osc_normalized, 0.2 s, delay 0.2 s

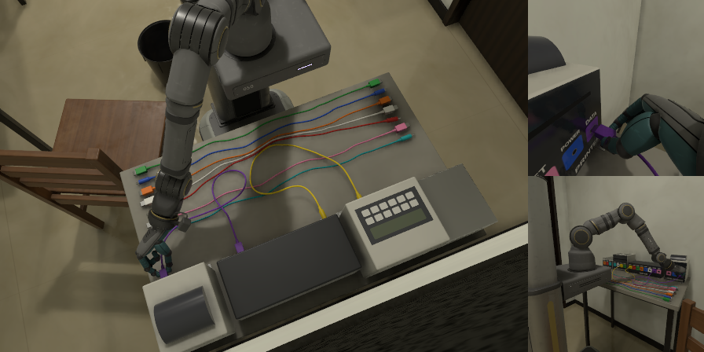R 523 -390 55, 68 0 -74, 4 -100 4, 5, tips 13 26 104, 13 50 105, 5 38 53. Base. Camera 732 -175 974, -34 8 -94, 37 93 -5

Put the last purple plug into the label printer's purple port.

[-0.025, 0.002, 0.000, 0.000, 0.000, 0.000, 1.00, -0.001, -0.020, 0.010, -0.004, 0.019, 0.010, 0.000, 0.000, 0.000, 0.000, 0.000, 0.000]
